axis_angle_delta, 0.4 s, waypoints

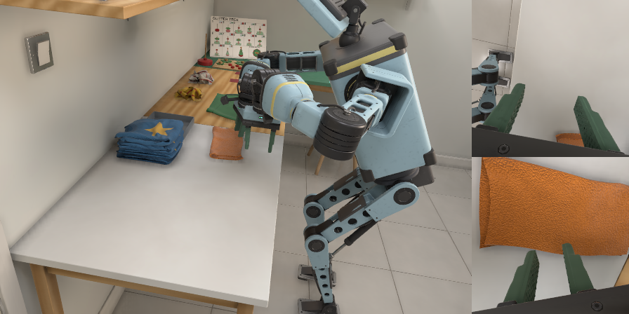R 469 32 81, 14 -16 -98, 51 -84 21, 30. L 375 317 172, 0 0 -100, 100 -1 0, 61. Base. Camera 334 1334 691, 9 -87 -49, -98 -15 9

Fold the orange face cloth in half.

right position: 1.3 4.4 -1.3; rotation: 0.28 0.21 -0.94 15.4
left position: 0.0 0.0 0.0
base: 0.0 0.0 0.0
